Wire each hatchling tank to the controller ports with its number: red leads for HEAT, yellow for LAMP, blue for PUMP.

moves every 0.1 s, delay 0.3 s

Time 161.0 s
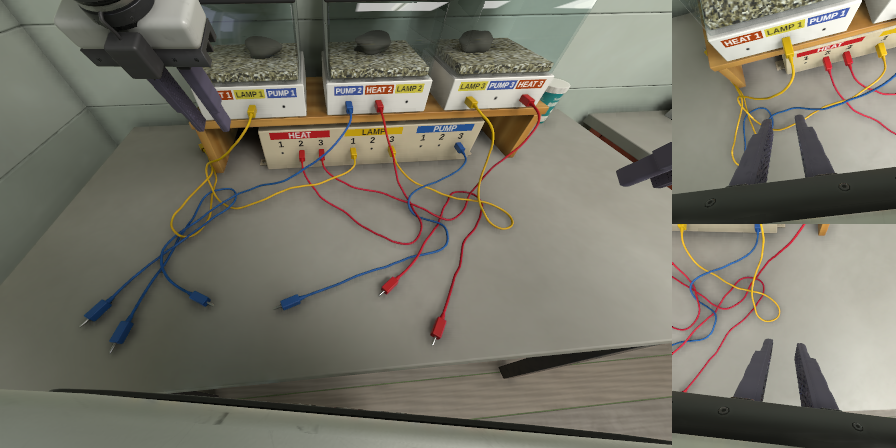C551 R600552312502593538600501493030e636527233 L446551344501592540600500498031e389491272 E504551

L455500477499501501500
L458500478499501501500
L463500480499501501500
L472500486
L482500491499500501500
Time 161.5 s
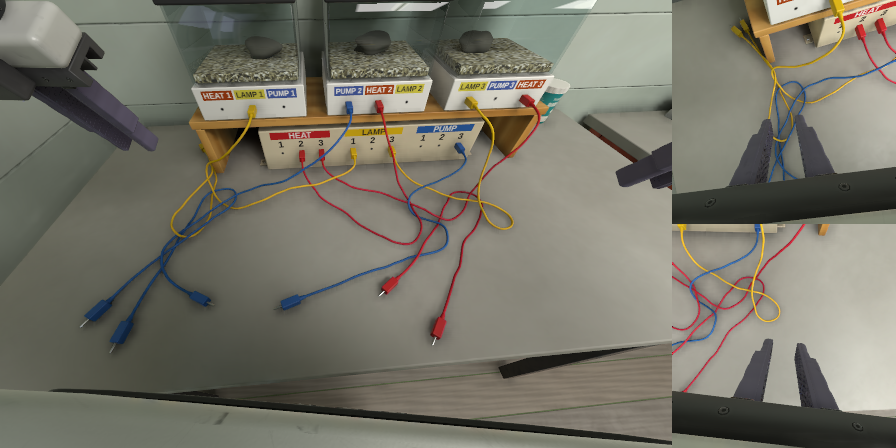C551 R600552312502593538600501493030e636527233 L422552331503592539600500494031e371508255 E504551

L491499495
hold
hold
hold
B500500501
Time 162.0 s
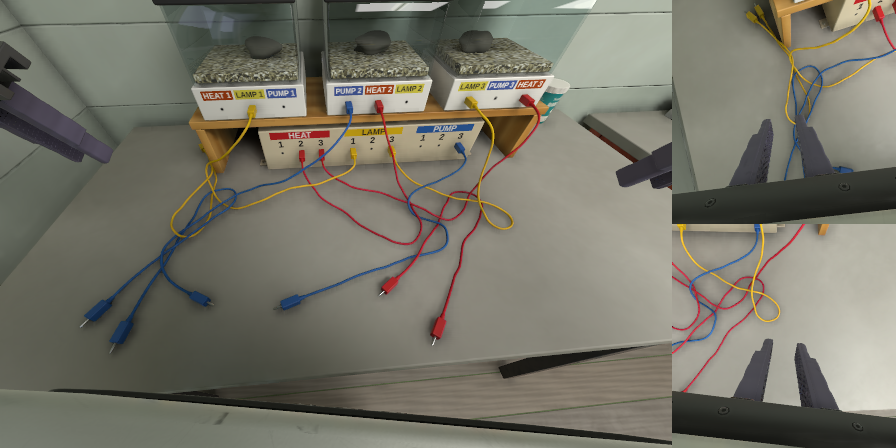C551 R600552312502593537600501493030e636527233 L411552325503593538600500493031e365520247 E504551

B499500507
B498500519
L499500499 B497500533
R499500500 B496500546
R499500501 L499500500 B495500556
